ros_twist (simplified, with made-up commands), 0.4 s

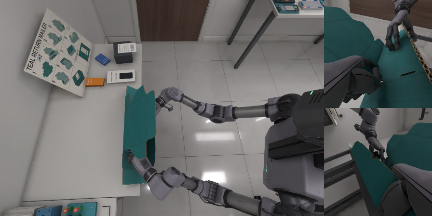R 698 -18 784, 56 59 -59, -6 73 68, 96, tips 16 -8 123, 26 105 124, 5 106 125, -16 107 122, -39 101 104. L 685 178 843, 79 0 -61, -40 76 -51, 0, tips 33 -78 94, 26 -110 121, 5 -40 64, -11 -37 59, -27 -36 55. Base. Camera 528 241 1667, 9 -39 -91, -95 -30 3

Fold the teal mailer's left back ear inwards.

right_twist: {linear: {x: 0.000, y: 0.000, z: 0.000}, angular: {x: 0.00, y: 0.00, z: 0.00}}
right_gripper: {position: 0.084}
right_thumb: {thumb_x: 0.000, thumb_y: 0.000, thumb_z: 0.000}
right_index: {index_x: 0.000, index_y: 0.000, index_z: 0.000}
right_middle: {middle_x: 0.000, middle_y: 0.003, middle_z: 0.000}
right_ring: {ring_x: 0.000, ring_y: 0.000, ring_z: 0.000}
right_little: {little_x: 0.000, little_y: 0.000, little_z: 0.000}
left_twist: {linear: {x: 0.000, y: 0.000, z: 0.000}, angular: {x: 0.00, y: 0.00, z: 0.00}}
left_gripper: {position: 0.000}
left_thumb: {thumb_x: 0.000, thumb_y: 0.000, thumb_z: 0.000}
left_index: {index_x: 0.000, index_y: 0.003, index_z: 0.001}
left_middle: {middle_x: 0.000, middle_y: 0.000, middle_z: 0.000}
left_ring: {ring_x: 0.000, ring_y: 0.000, ring_z: 0.000}
left_little: {little_x: 0.000, little_y: 0.000, little_z: 0.000}
cmd_vel: {linear: {x: 0.000, y: 0.000}, angular: {z: 0.000}}
